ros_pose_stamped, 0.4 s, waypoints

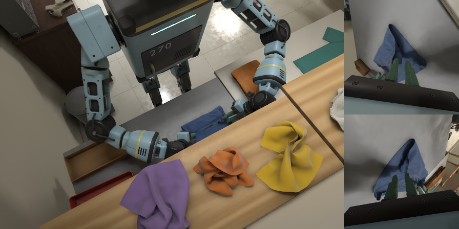R 386 -62 46, -24 61 -75, -79 33 52, 18. L 385 134 47, -23 -57 -79, 80 35 -48, 16. Base. Camera 610 -234 1045, -35 13 -93, 47 88 -6
right_pose: {position: {x: 0.3865, y: -0.0621, z: 0.0461}, orientation: {x: -0.466, y: 0.812, z: 0.347, w: 0.052}}
right_gripper: {position: 0.0177}
left_pose: {position: {x: 0.3845, y: 0.1344, z: 0.0471}, orientation: {x: 0.472, y: 0.820, z: -0.320, w: 0.047}}
left_gripper: {position: 0.0162}
base: {forward: 0.0000, left: 0.0000, turn_left: 0.000}

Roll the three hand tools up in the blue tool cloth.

right_pose: {position: {x: 0.3937, y: -0.0645, z: 0.0581}, orientation: {x: -0.638, y: 0.718, z: 0.263, w: 0.089}}
right_gripper: {position: 0.0324}
left_pose: {position: {x: 0.3845, y: 0.1364, z: 0.0575}, orientation: {x: 0.641, y: 0.722, z: -0.248, w: 0.076}}
left_gripper: {position: 0.0328}
base: {forward: 0.0001, left: 0.0000, turn_left: 0.000}
